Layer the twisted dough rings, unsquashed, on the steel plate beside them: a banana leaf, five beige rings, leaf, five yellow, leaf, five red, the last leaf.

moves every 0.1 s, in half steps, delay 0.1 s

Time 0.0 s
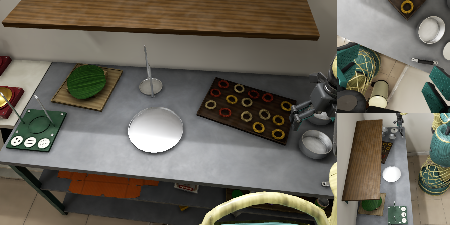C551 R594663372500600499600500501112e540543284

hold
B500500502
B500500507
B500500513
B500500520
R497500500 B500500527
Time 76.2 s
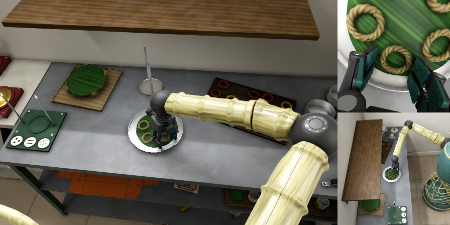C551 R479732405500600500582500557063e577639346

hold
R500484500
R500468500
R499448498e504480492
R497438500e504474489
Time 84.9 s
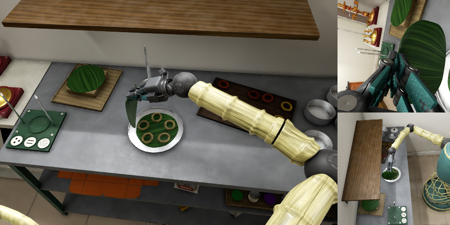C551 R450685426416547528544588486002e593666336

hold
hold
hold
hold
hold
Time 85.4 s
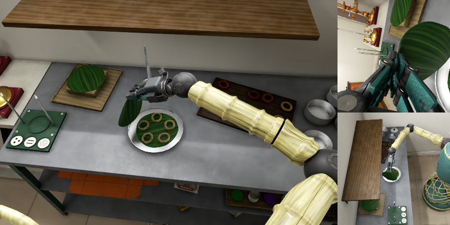C551 R450686426416547528545588485002e593666336

hold
hold
hold
hold
hold
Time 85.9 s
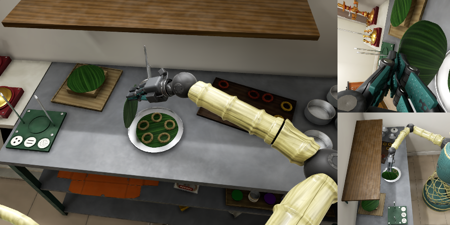C551 R450686426416547528545588485002e593666336

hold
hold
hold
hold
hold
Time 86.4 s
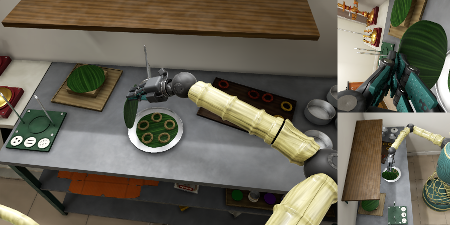C551 R450686426416547528545588485002e593666336

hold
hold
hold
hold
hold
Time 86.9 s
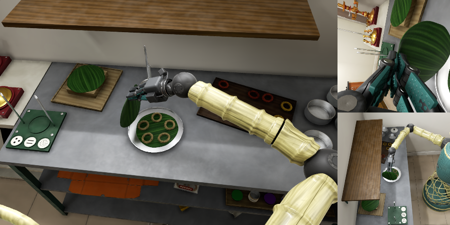C551 R450686426416547528545588485002e593666336

R503500497
R509504495499500498500
R522514492497500497500
R535526489498500494500
R550542484498500491500
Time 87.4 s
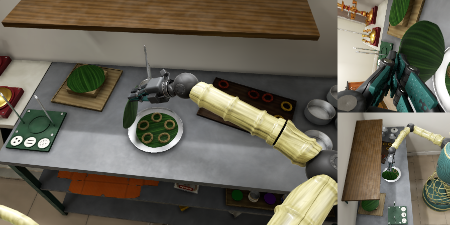C551 R453687425417548527545588485002e594666334

R559556480498500488500
R563566478496500485500
R567570477494500484500
R570572478494500484500
R569572476494500484500
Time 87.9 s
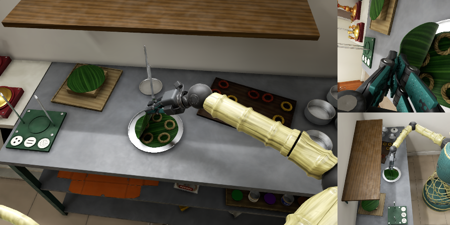C551 R468702420422557526554582482002e603666325

R563570478496498485500
R558566482496500485500
R550560484494500487500
R541548487495500488500
R526538491498500491500
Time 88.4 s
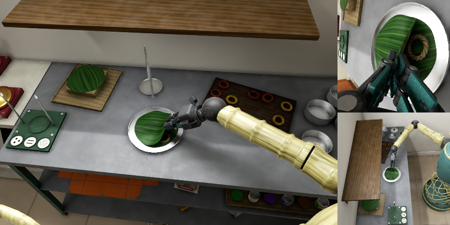C551 R485721414430568523564574478002e609667316

R518528493499500493500
R510518497
R504508499497500497512
hold
R497498500
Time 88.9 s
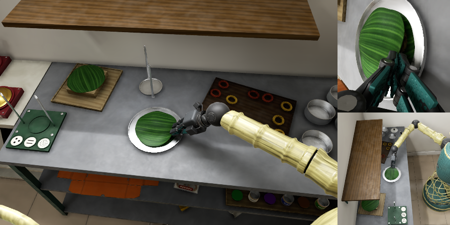C551 R490728413434572522568570477002e610667314

hold
hold
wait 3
R504498499
R512496495
R525484492
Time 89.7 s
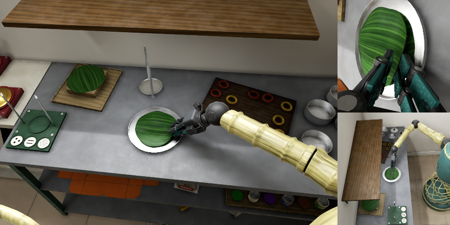C551 R490727413434572521568569477014e610667314

R535472494500500497500
R540462508499500493500
R545462522495500488500
R552474537493500482500e493514514
R562488549492500478500e487514522
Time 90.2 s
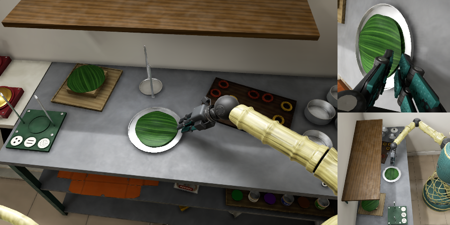C551 R500720414437575521571566476014e613662310

R576500562491500474500e479490534
R582498570490500469500e472474542
R585500570490502466500e468468545
R589502572490502466540e463472549
R589502572490502466540e460474549
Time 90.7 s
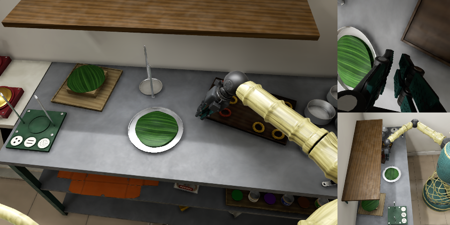C551 R520719430458590513585545471014e607660319

R589502572490500466540e454472554
R586508568490500466533e451478554
R584512568491502468500e447484558
R574516560493502470500e449486551
R562514552494500474500e452490546
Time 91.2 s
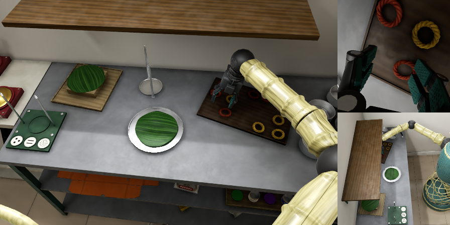C551 R545720449484599504593516468068e595655333

R546510539496500480500e461494535
R533506527498500486500e474498525
R517502514498500491500
hold
hold
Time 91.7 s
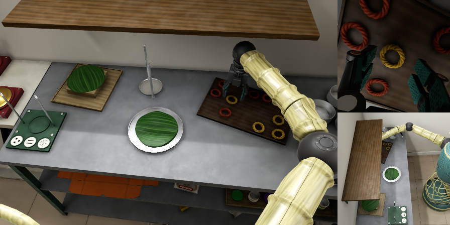C551 R556723458499600499595501468068e586654342

R499500498
hold
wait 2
R500500500
hold
hold
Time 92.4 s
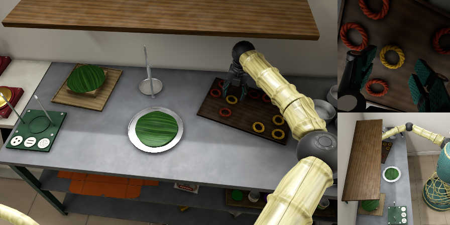C551 R556723458500600499595500468068e586654342

R497500500
hold
R497500500
R496502501
R494510502
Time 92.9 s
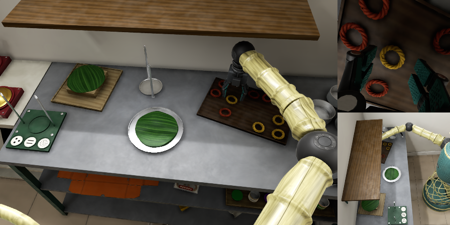C551 R556723458500600499595500468068e585654342

R496522501
R497530500
R500532500503500500500
R498524501
R499514498
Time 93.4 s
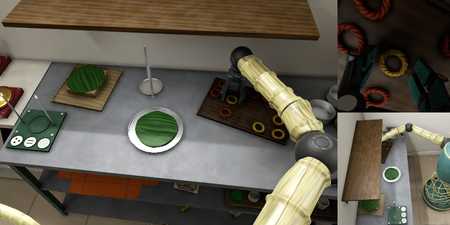C551 R556730458500600500595500468068e585656343

hold
R500500500
R500498500500500500481
hold
hold
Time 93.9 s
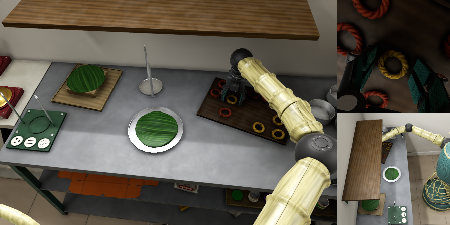C551 R556731458500600500595500468062e585657343

hold
hold
hold
R497500500500500500496
R497500500500500500490
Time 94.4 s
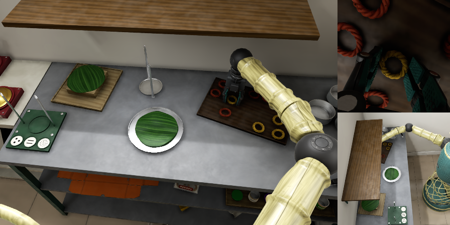C551 R556731458500600500595500468050e585657343

R500500500500500500510
R500500500
hold
R497498500500500500490
hold
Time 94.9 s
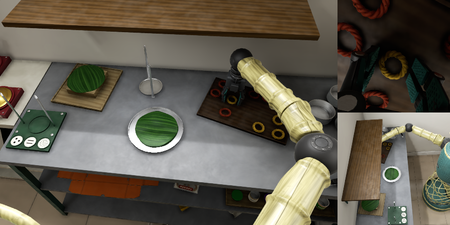C551 R556732458500600500595500468060e585657343

hold
hold
R500488500e502502499
R500478500e502498499
R496468498e500488500
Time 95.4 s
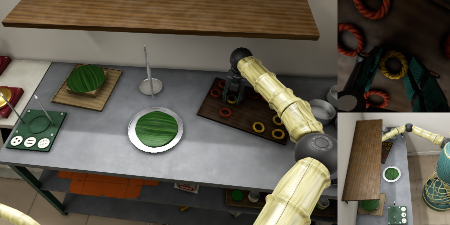C551 R556730459500600500595500468051e585657343

R491462495e500480500
R475466492e500482497
R456476488e499486498
R435488482e495490504
R419494479e492492506
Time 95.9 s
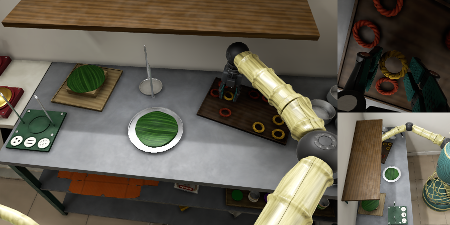C551 R549722457500600501595500468050e585653342

R403498475e488496510
R392500471e483496514
R388500469e477492519
R388498469e474488519
R388498469e471494522
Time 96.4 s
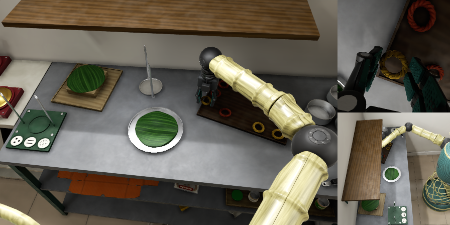C551 R522722449500600501595500467050e582651345

R388500469e467498526
R389500471e462494527
R389500471e459490526
R391500469e455496530
R395498471e454494529
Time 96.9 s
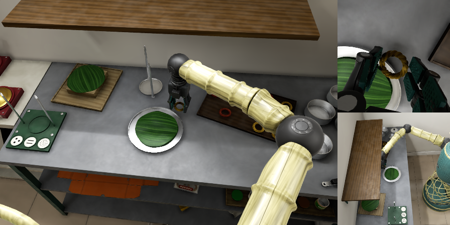C551 R492722441500600501595500467050e572648351

R406500475e457498526
R421498478e461496522
R441500482e472498516
R458500488e476496512
R479500494e488502507
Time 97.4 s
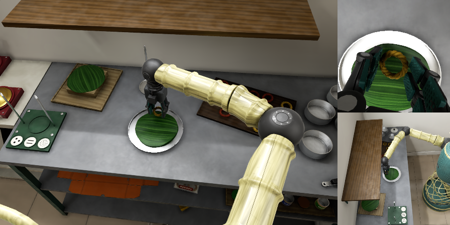C551 R470722435500600501595500468050e562647358

Re497504503
hold
R500500500
hold
R500504500
R500512500
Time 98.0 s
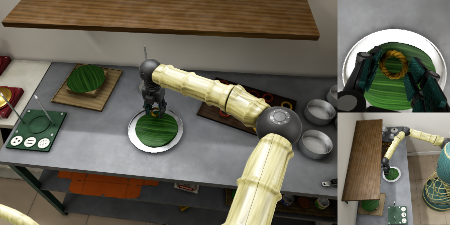C551 R469722435500600500595500468050e560647358

R500524500
R500532500
R500528500
R500516500500500500511
R500506500
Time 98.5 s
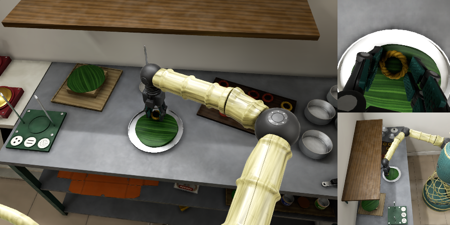C551 R469728435500600500595500468050e560649359

hold
hold
hold
hold
R499490498e498500501
R499478498e502496499
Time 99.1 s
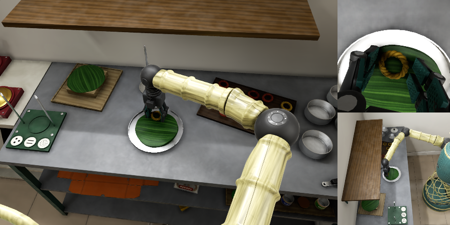C551 R469729435500600500595500468061e560650359

R502466499e503490497
R507460499
R521464498500502500500
R540474495
R562486493e545494473
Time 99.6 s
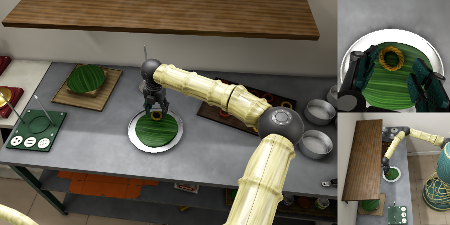C551 R471721435500600501594500467061e562646357

R578494490500502500500e555502466
R593500487e565502459
R605500485499504498500e571502451
R609498484e570506449
R611498485498502501500e569504445
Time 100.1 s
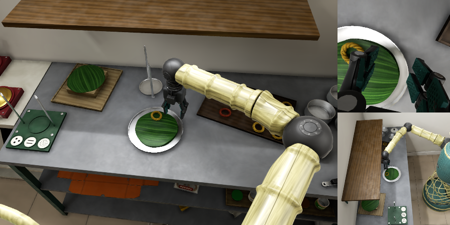C551 R493719432500600501594500465061e578646347

R611500485500504500500e566502442
R609500484e560506444
R608498485499502498500e556508445
R611500485499502498500e551506446
R611500485499504498500e547506447
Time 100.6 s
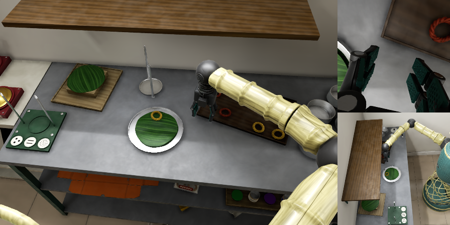C551 R523719428500600500593500463061e595648332

R609500487500504500507e546508446
R609498487500504500500e543508446
R609500484e540506445
R608504485499502498500e536510449
R603510486499504498500e529510457
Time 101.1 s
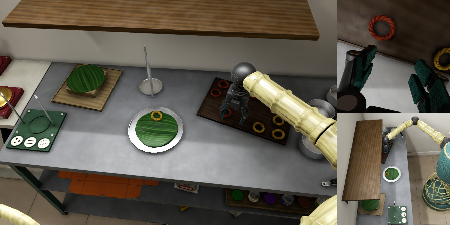C551 R553719424499600500592501460068e607650317

R591514487e526512460
R575514489e521514466
R556512492502502499500e515510477
R540506495
R520500496
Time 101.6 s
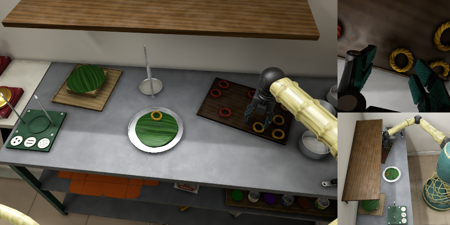C551 R576723421499600500591500458068e614653307

hold
hold
hold
hold
hold
hold
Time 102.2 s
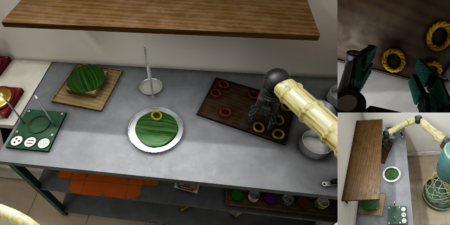C551 R579723420500600500591500458068e615653306

R497498500
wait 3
R499502496
R499506490
R501516492
R500526497
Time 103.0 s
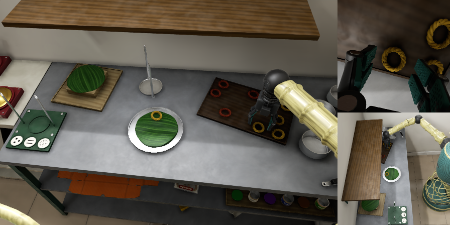C551 R579724419500600500591500458068e615653305

R498532501
R497530500
R499520498
R499510498
hold
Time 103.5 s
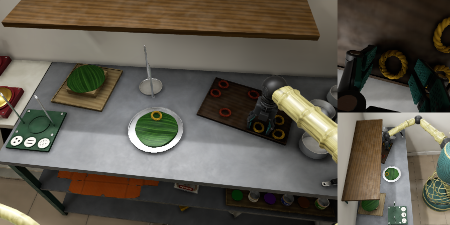C551 R579731419500600500591500458068e615655305

hold
R497498500500500500479
hold
hold
R500500500
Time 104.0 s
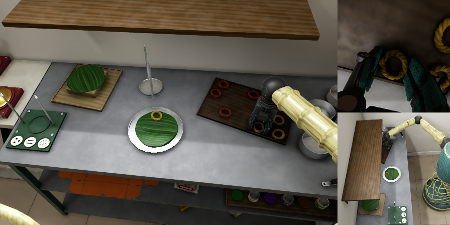C551 R578731419500600500591500458049e615655305

R500500500499500498497
hold
R499500498500500500500
R499500498
hold
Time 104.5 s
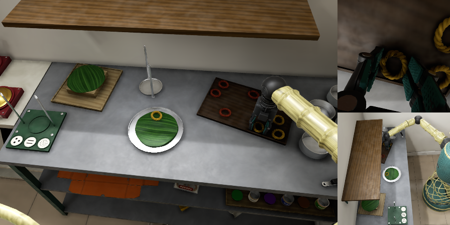C551 R579731419500600500591500458047e615655305

hold
R498490501
R498478501e500500500
R497466500
R492464499500500500503
R474466501
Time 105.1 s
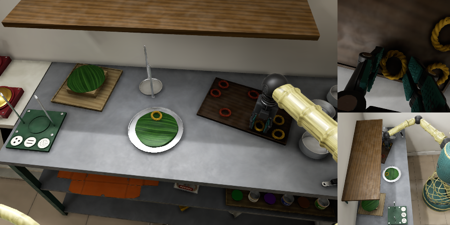C551 R578728419500600500591500458046e615654305

R454474502
R434484503e487492522
R419494503e482496531
R405500505e477496538
R392500505e472494544
